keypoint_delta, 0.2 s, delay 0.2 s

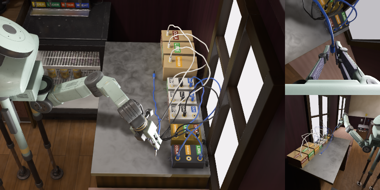R 83 1194 816, 43 90 6, 83 -36 -43, 15. Base. Camera 1433, 2 74 67, 100 -3 0

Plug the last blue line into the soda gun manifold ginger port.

R543521473533472548506486555 B500500500
